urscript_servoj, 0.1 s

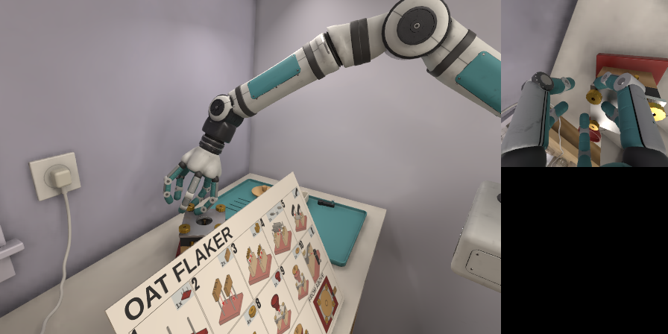R joints -23 50 73 29 42 -169, 706 365 916, 16 42 -89, -98 14 -10, 60, tips 0 -38 146, 37 -12 146, 22 31 147, -22 30 147, -36 -11 146. Torso joints 661. Base. Camera 166 722 1259, 62 -70 -36, -73 -68 4
servoj([-0.4025, 0.8686, 1.2666, 0.5060, 0.7381, -2.9522])
rq_move(159)
set_thumb([0.000, -0.038, 0.146])
set_index([0.037, -0.012, 0.146])
set_middle([0.022, 0.031, 0.147])
set_ring([-0.022, 0.030, 0.147])
set_little([-0.036, -0.011, 0.146])
set_torso([0.661])
set_base([0.000, 0.000, 0.0000])

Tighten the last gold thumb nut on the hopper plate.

rq_move(157)
set_index([0.037, -0.012, 0.147])
set_middle([0.023, 0.032, 0.146])
set_ring([-0.022, 0.030, 0.146])
set_little([-0.036, -0.012, 0.146])
